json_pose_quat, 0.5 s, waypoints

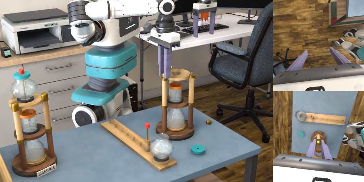R 449 -321 272, 0 0 -100, -83 56 0, 22. L 401 381 258, 0 1 -100, -54 -84 0, 100. Base. Camera 950 -1609 779, -40 83 -39, 90 43 -2
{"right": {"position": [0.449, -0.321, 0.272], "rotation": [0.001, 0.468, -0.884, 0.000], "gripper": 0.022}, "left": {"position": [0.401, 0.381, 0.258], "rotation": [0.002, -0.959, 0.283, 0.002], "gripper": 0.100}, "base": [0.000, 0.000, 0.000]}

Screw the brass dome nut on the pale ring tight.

{"right": {"rotation": [0.000, 0.469, -0.883, 0.000], "gripper": 0.033}, "left": {"position": [0.400, 0.380, 0.258], "rotation": [0.000, -0.958, 0.287, 0.000]}}
